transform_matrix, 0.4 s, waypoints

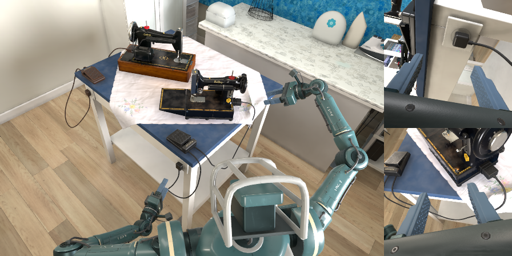R 594 -299 1122, 46 68 -56, 83 -56 1, 55. L 407 193 819, 84 -54 1, 1 0 -100, 70. Base. Camera -238 245 1886, 67 -16 -73, -19 -98 5
right matrix: 0.311 0.829 0.465 0.594 0.472 -0.559 0.682 -0.299 0.825 0.007 -0.565 1.122; gripper: 0.055
left matrix: -0.544 0.015 0.839 0.407 -0.839 0.000 -0.544 0.193 -0.008 -1.000 0.012 0.819; gripper: 0.070
base: 0.000 0.000 0.000

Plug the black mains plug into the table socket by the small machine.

done
